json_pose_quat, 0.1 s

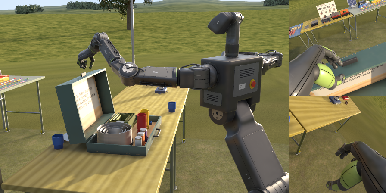R 455 -448 243, 0 0 -100, 87 -49 0, 71, tips 15 4 124, 24 89 126, 6 89 125, -10 40 66, -21 40 59. L 684 438 429, 35 -25 -90, -76 -64 -11, 20, tips 16 -30 123, 24 -65 125, 6 -65 125, -10 -40 65, -21 -39 59. Base. Camera -841 1221 668, 76 -60 -24, -62 -78 -2
{"right": {"position": [0.455, -0.448, 0.243], "rotation": [0.001, 0.864, 0.503, 0.000], "gripper": 0.071, "thumb": [0.015, 0.004, 0.124], "index": [0.024, 0.089, 0.126], "middle": [0.006, 0.089, 0.125], "ring": [-0.010, 0.040, 0.066], "little": [-0.021, 0.040, 0.059]}, "left": {"position": [0.684, 0.438, 0.429], "rotation": [0.040, 0.881, -0.420, 0.216], "gripper": 0.020, "thumb": [0.016, -0.030, 0.123], "index": [0.024, -0.065, 0.125], "middle": [0.006, -0.065, 0.125], "ring": [-0.010, -0.040, 0.065], "little": [-0.021, -0.039, 0.059]}, "base": [0.000, 0.000, 0.000]}

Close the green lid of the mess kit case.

{"right": {"thumb": [0.015, 0.003, 0.124], "ring": [-0.010, 0.040, 0.065], "little": [-0.021, 0.040, 0.058]}, "left": {"position": [0.729, 0.438, 0.438], "rotation": [0.030, 0.891, -0.363, 0.271], "gripper": 0.025, "thumb": [0.015, -0.027, 0.124], "index": [0.024, -0.067, 0.125], "middle": [0.006, -0.067, 0.125], "ring": [-0.010, -0.040, 0.066], "little": [-0.021, -0.039, 0.060]}}
